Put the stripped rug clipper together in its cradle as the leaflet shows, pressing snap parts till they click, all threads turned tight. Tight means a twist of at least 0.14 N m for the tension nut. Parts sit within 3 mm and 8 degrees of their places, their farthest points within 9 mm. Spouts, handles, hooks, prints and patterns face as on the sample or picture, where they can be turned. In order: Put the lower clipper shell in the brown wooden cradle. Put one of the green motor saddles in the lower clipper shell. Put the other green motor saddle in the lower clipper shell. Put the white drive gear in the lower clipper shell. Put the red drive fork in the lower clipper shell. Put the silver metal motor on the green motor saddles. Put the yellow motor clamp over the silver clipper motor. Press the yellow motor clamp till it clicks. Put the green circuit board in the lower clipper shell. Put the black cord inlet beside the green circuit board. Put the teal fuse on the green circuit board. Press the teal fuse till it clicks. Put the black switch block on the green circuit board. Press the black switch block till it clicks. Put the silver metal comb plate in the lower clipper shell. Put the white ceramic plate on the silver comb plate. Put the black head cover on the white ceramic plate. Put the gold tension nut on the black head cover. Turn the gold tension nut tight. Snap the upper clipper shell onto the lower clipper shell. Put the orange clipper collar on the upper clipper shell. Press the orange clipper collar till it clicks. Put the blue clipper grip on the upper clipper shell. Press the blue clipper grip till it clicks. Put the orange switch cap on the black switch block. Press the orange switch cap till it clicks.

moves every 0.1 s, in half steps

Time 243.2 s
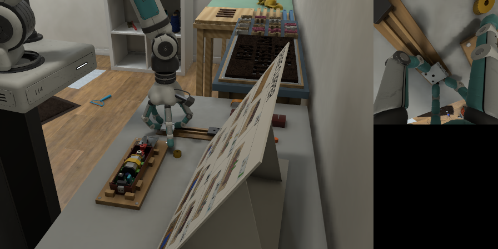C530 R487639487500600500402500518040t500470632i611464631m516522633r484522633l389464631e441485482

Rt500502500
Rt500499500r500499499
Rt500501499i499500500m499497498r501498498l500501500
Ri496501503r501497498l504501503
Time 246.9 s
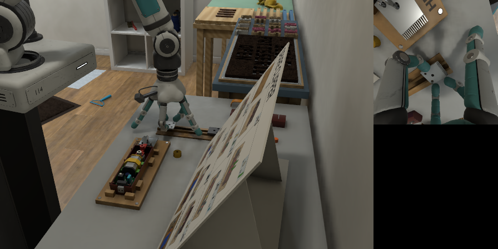C530 R488637488500600500522500598039t500469632i598469642m515521632r485521632l403469642e440485482

hold
hold
hold
Rt500502499i502499498m500499500r500499500l498499498
Rt500501500i501500500m500499500r500499500l499500500
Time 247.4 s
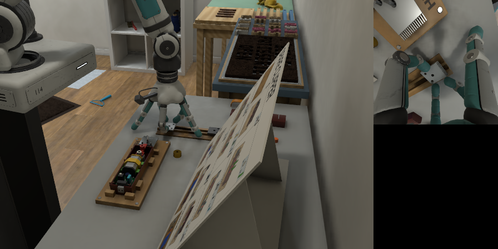C530 R488638488500600500522500598039t500469632i597469642m515521633r485521632l403469642e441485482

Rt500499501m500501500r500501500
Rm501501500r499501500
Rr499502500
Rt500496505i507497495m505506503r496506503l492497495
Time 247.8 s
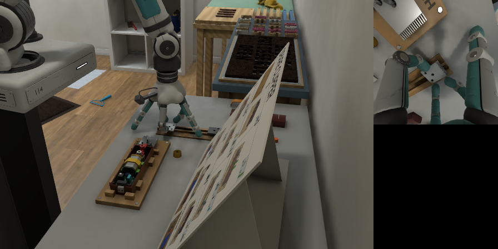C530 R488638488500600500522500598041t500468633i598469641m516522633r484522632l402469642e441485482

Rt500497504i509497493l491497493
Rt500498501i508497494m503505502l490496492
Rt500501498l493497494
Ri504499497r499501500
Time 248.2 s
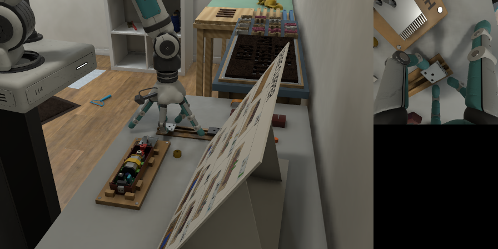C530 R488638488500600500522500598051t500466636i605466636m520527635r481527635l394465635e441485482

Ri504499496
Ri504499496l496499497
R498486498
R498464496i507497493l496499496
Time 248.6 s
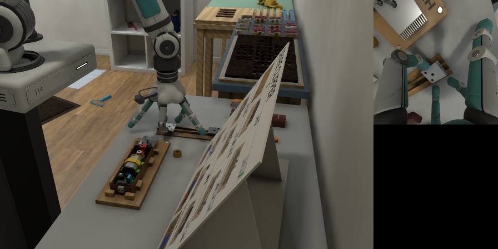C530 R489637488500600500522500598052t500466635i606466635m520527635r480527635l390464632e440485482

R496448496i508497493
R496446496
R498460496i504499496
Ri501500499
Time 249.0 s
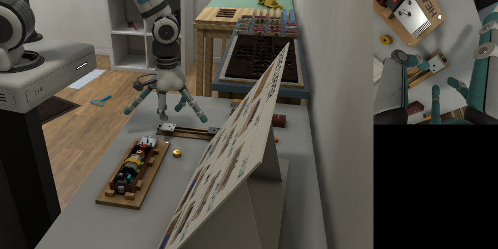C530 R488627487500600500522500598052t500466635i613463629m520527635r480527635l388463629e432480481

hold
hold
hold
Rt500505506i500500499m496494503r504494503l501500500
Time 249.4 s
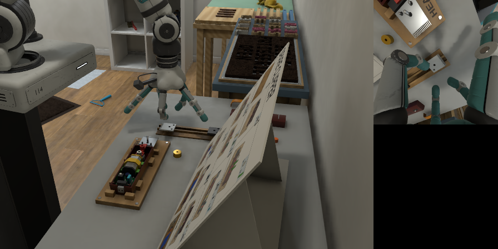C530 R489627487500600500522500598051t500466635i613463629m520527635r480527635l387463629e432480481

hold
Rt500503505i499500500m497496503r503496503
Rt500500503m500501504r500500504
Rm502503505r498503505
Rt500499501m503503504r498503504
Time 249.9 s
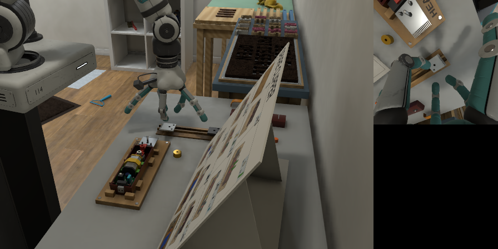C530 R489627487500600500522500598046t500470642i612464629m518525642r482525642l388463629e432480481

Rm503504504r497504504
Rt500498502m503504504r497504504
Rt500496503
Rt500494504
hold
Rt500498501
R496496500
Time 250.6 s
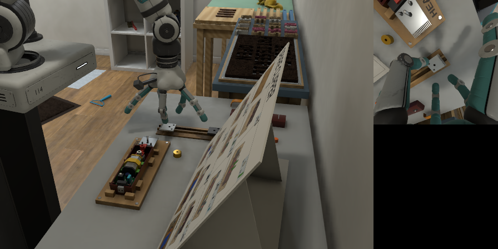C530 R489627487500600500522500598058t500463647i612464629m522530647r478529647l388463629e432480481

R496488500
R498484498
R498494498
R498510500
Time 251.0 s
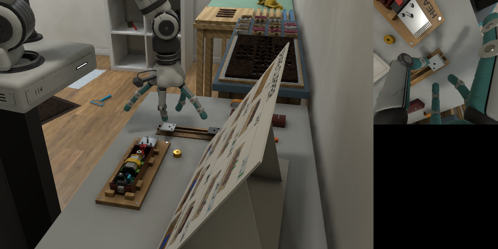C530 R488625487500600500522500598057t500464647i612464629m522530647r478529647l388463629e430479480

R498512500
hold
hold
hold
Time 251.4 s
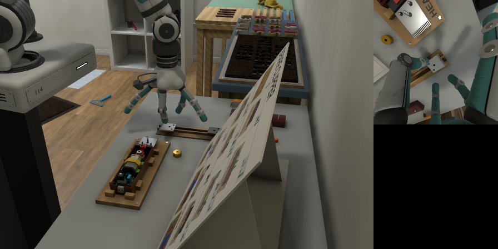C530 R488627487500600500522500598057t500464647i612464629m522530647r478529647l388463629e432480481

R498514498
R498528498
R498534498500502500500
R498530500
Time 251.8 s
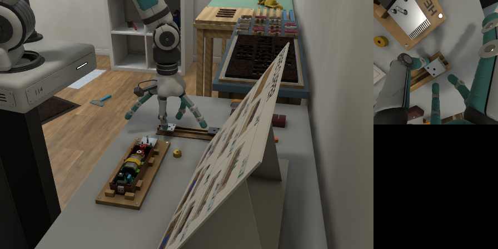C530 R488633487500600500523500597057t500464647i612464629m522530647r478529647l388463629e436482481

R498526500
R498518500
R498510498
hold
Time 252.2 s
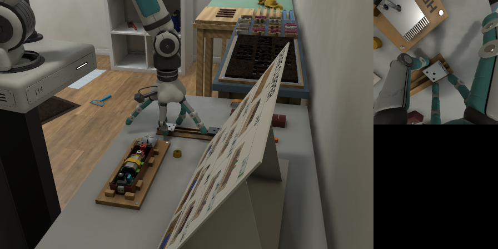C530 R489637487500600500523500597057t500464647i612464629m522530647r478529647l388463629e440485481

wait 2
Rt500506501m498497501r502498501
hold
Rt500507500m497497500r502497500
Rm497496499r503496499
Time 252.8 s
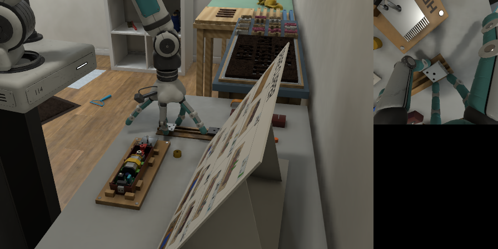C530 R488637487500600500523500597050t500470647i612464629m520527648r480528647l388463629e440485481

Rm497496499r503496499
hold
Rt500501499m498497499r503497499
Rm497496499r503497500
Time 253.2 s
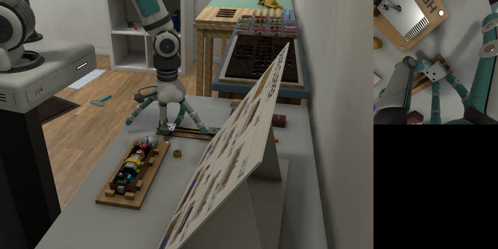C530 R488637487500600500523500597044t500471647i612464629m518525647r482525647l388463629e440485481

Rt500503498m497495498
Rm497495498r502497500
Rt500505498r502496499
Rt500506498m498495498
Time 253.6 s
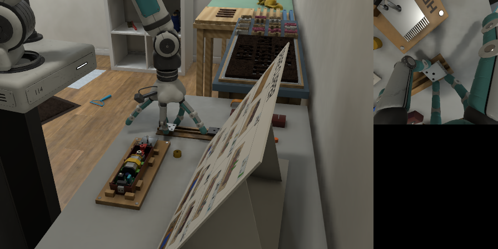C530 R488637487500600500523500597042t500470646i612464629m517523647r484523647l388463629e440485481

R498494500t500507499r500496499
R496478496500506500500
R493462489500518500500
R486464475500540500500
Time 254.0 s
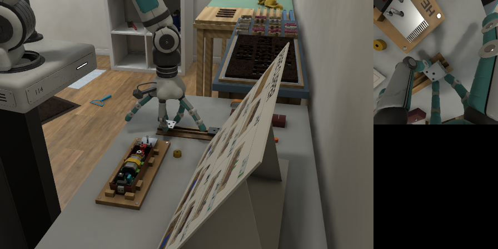C530 R488633486500600500528500596041t500471648i612464629m516523646r483523647l388463629e436482481

R479474460500562500500
R479482454500574500500
R479484454500576500500
R477482454500574500500
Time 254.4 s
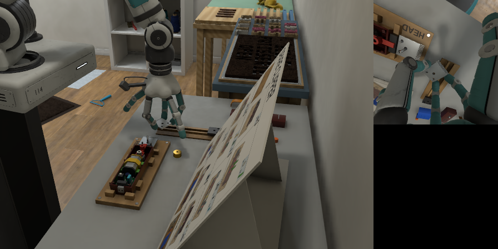C530 R484628477500600500572500570041t500471648i612464629m516523646r483523647l388463629e430479476

R477482454500574500500
R477482454500574500500
R477484456498574500500
R477484456498574500500
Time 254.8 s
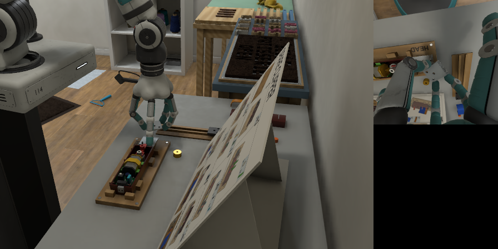C530 R480625468500600500598500521041t500471648i612464629m516523646r483523647l388463629e425476473

R479486458500570500500
R482496467500554500500
R488506477500534500500
R495506490500516500500
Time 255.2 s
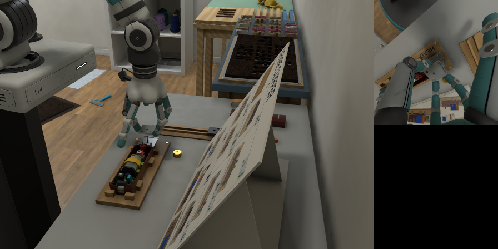C530 R476624461500600500598500480041t500471648i612464629m516523646r483523647l388463629e422475470

hold
hold
hold
R498502500500498500500
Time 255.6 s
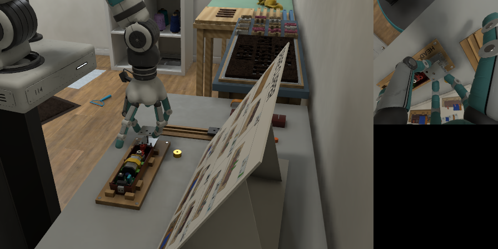C530 R476625460500600500598500478041t500471648i612464629m516523646r483523647l388463629e423476470

R498506500500496500500
R500510500
R500510498
R498514498
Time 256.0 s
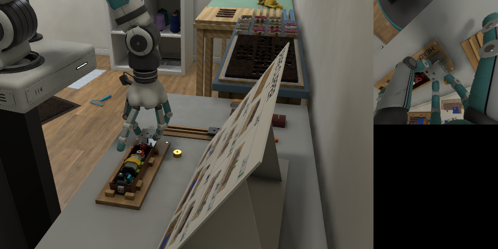C530 R477627460500600500598500480041t500471648i612464629m516523646r483523647l388463629e425477470

R496518498
R496520500
R498518500
R498512500
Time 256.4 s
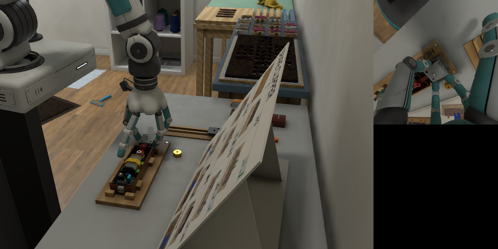C530 R476631460500600500598500480041t500471648i612464629m516523646r483523647l388463629e429478469

hold
R498500498
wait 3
Rt500496498m502503499r498503499
hold
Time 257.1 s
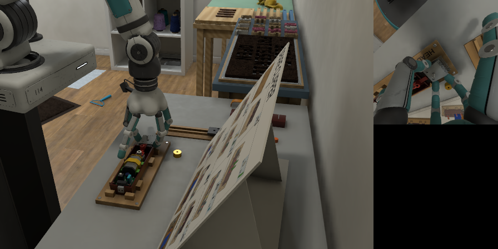C530 R476632460500600500598500480043t500470647i612464629m517523646r483523647l388463629e430479469

Rt500496498
Rt500493500m502503500r497504500
Rt500494501m503504501r497504501
Rt500497501m503504501r498503500
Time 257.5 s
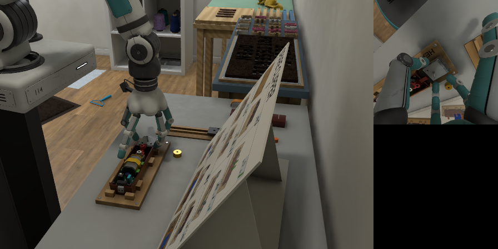C530 R476632460500600500598500480054t500463646i612464629m519527646r480527647l388463629e430479469

Rm503504501r499502500
Rt500501500
Rm502502500
Rt500501500
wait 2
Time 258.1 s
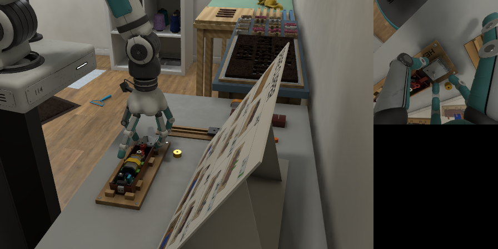C530 R476632460500600500598500480058t500463646i612464629m523531646r479529647l388463629e430479469

R498476500
R498456500
R496450500
R498458498
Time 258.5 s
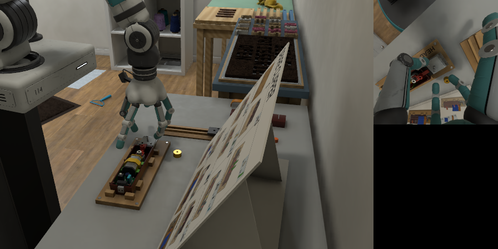C530 R476624460500600500598500480058t500463646i612464629m523531646r479529647l388463629e423476470

R500476498
hold
R498498500
hold
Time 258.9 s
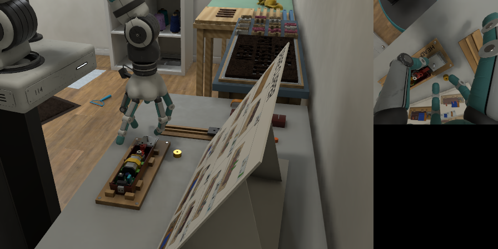C530 R476622460500600500598500480058t500463646i612464629m523531646r479529647l388463629e420475471

Rt500488500m496495500r492510500l501501501
Rt500466501r487517503l512504509
Rt500468500r487517502l517506512
Rt500466496r487518500l519506512
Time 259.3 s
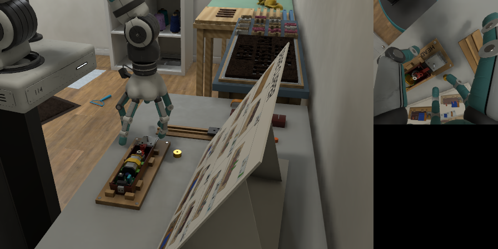C530 R476622461500600500598500480089t500432647i612464629m519527646r467545649l400468638e420475471

Rt500466490r487518498l520506510
Rt500473491r487518497l520507509
Rt500481493r487518495l521507507
Rt500489496r488518494l521507505
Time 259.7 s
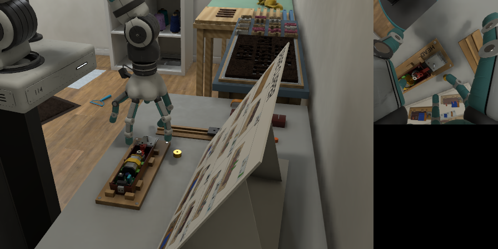C530 R476622461500600500598500480127t500400638i612464629m519526646r451567645l424476649e420475471

Rt500491497r488517492l521507504
Rt500491496r488517490l521507502
Rt500491496r490513492l521507500
Rt500492495r493510494l521507499
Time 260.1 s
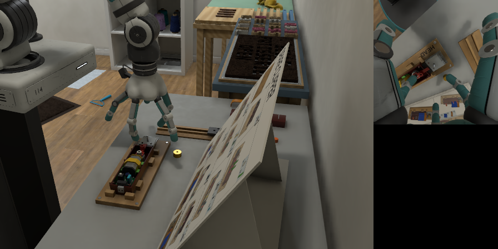C530 R476622461500600500598500480151t500388633i612464629m519526646r438586636l450484651e420475471

Rt500492494r495507496l520506497
R500498498500502500500t500494495r496506496l515505496
R510500503500518500500r496506495l510503497
R523500508500538500500
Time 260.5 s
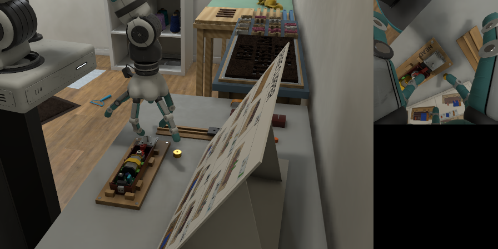C530 R478622461500600500596500471158t500381627i612464629m519526646r433593631l467489647e421475471

R535500515500556500500l502501499
R543500517500570500500
R547502518500574500500
R547502518500576500500
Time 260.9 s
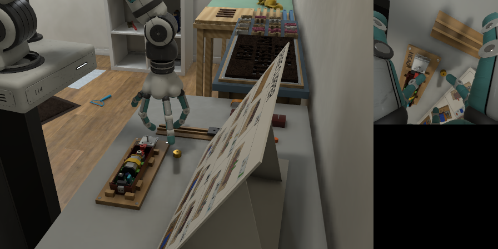C530 R488622465499600500569500428158t500381627i612464629m519526646r433593631l469490647e427477472

R547502518500576498500
R547500518500576498500
R545500517500574498500
R545500517500574498500
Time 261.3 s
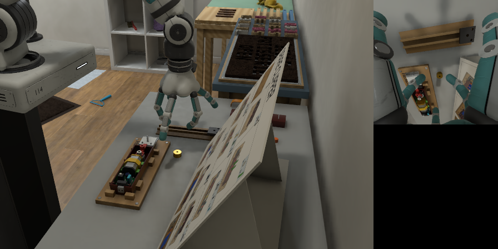C530 R498623469500600500519500402158t500381627i612464629m519526646r433593631l469490647e434481473

R547502518500576500500
R547502518502576500500
R547502518500576498500
R545500517500574498500
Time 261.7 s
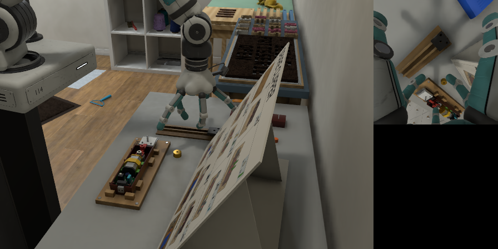C530 R509624473500600500463500407158t500381627i612464629m519526646r433593631l469490647e440485475

R547500518500574498500
R547500518500576498500
R547500518500576500500
R545502517500572500500
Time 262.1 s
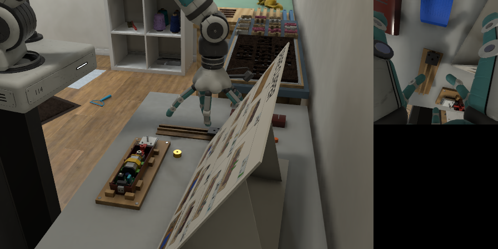C530 R520624477499600500419499441158t500381627i612464629m519526646r433593631l469490647e446489476

R531508512500554498500
R518512507500534498500
R506508502
R502502500500504500500
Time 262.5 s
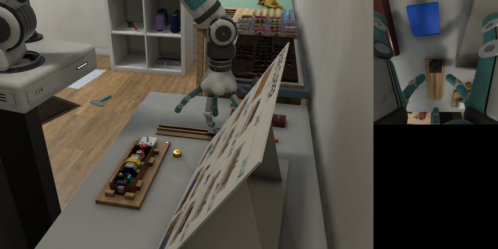C530 R524626479500600500408500460158t500381627i612464629m519526646r433593631l469490647e450493477

hold
hold
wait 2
R498514500
R498528500
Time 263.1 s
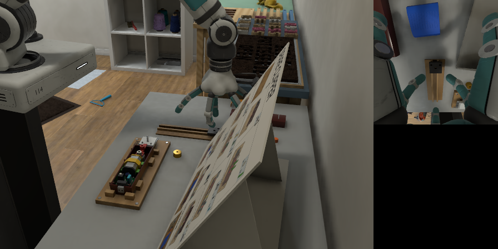C530 R524628479500600500408500460158t500381627i612464629m519526646r433593631l469490647e451493477

R498534500
R496530498
R496526498
R498518498
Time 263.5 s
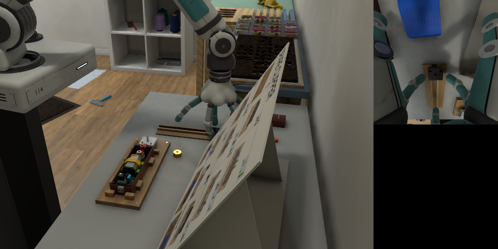C530 R524635479500600500408499460158t500381627i612464629m519526646r433593631l469490647e455497477

R498508500
hold
hold
hold
Rm498497501l503501501
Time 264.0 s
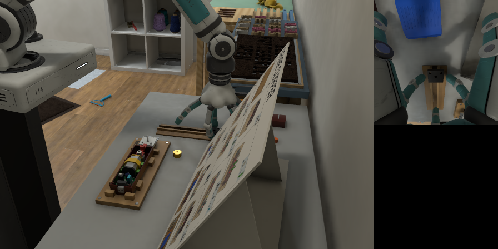C530 R524636479500600500408500460158t500381627i612464629m519526646r433593631l469490647e455498477

hold
hold
Rm498497500l504501500
Rm497496500l505501499
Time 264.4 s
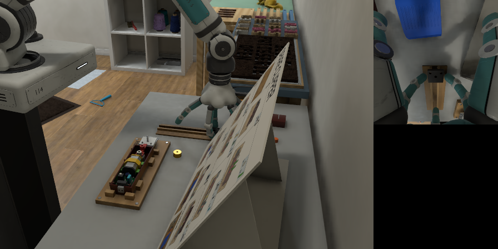C530 R524636479500600500408500460158t500381627i612464629m517523647r433593631l473491647e455498477

Rl505501499
hold
Rm498497499l503501499
Rm498497498l504502499
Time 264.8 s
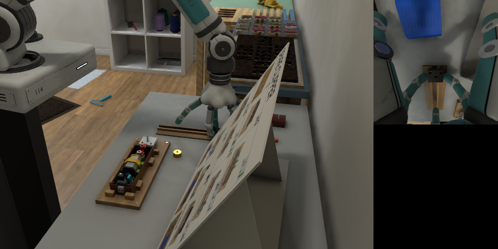C530 R524636479500600500408500460157t500381627i612464629m515521648r433593631l475491647e455498477

Rl504503499
hold
Rm496497498l504504499
R496496498500498498500m495496498l505504498
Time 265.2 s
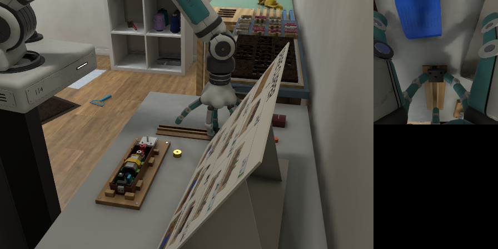C530 R524636479500600500408500460157t500381627i612464629m516520647r433593631l476493647e455498477

R494480498500492498500
R488462497500482500500
R478464494500458500500
R469478492502436500500
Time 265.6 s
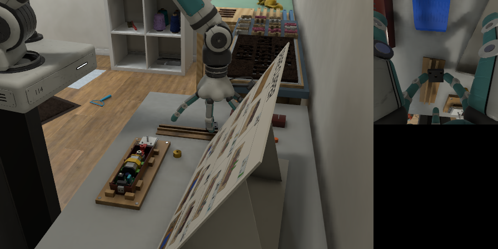C530 R521630478500600500420500440157t500381627i612464629m515520647r433593631l476493647e451493477

R463486491502426502500
R463488489500426500500
R463488489500426500500
R463488489500424500500
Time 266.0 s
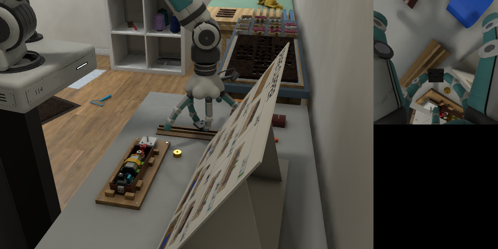C530 R513628476500600500464500407157t500381627i612464629m515520647r433593631l476493647e446489476

R463488491500424500500
R463488491500426500500
R463486491500426500500
R463488489500424502500
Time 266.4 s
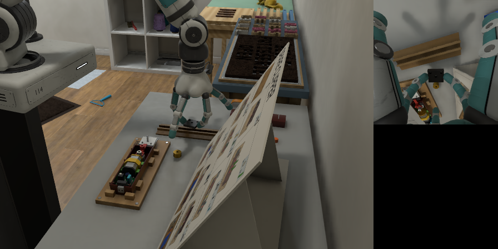C530 R505625474500600500520500402157t500381627i612464629m515520647r433593631l476493647e441485475

R463488489500424502500
R463488491500426500500
R463488491500426500500
R465488489500424500500
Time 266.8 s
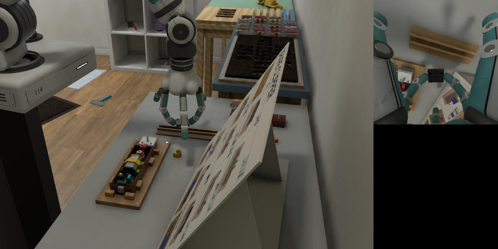C530 R498623472500600500569500428157t500381627i612464629m515520647r433593631l476493647e435481475

R467490489500424500500
R469492488500426500500
R471494488500426502500
R473494488500424502500
